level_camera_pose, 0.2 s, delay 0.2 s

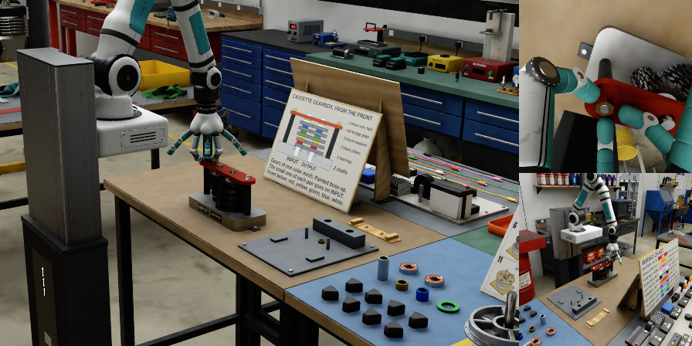R -148 683 2251, 0 100 0, 4 0 -100, 28, tips 0 -22 132, 111 -36 130, 13 18 132, -13 18 132, -113 -36 129. Base. Camera 817, 0 31 95, 100 -2 0
R463671813500600500504500400028t500500500i500500500m500500500r500500500l500500500 B500500500

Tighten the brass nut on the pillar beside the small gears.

R463671813500600499576500435029t500499500i502500499m501501500r500500501
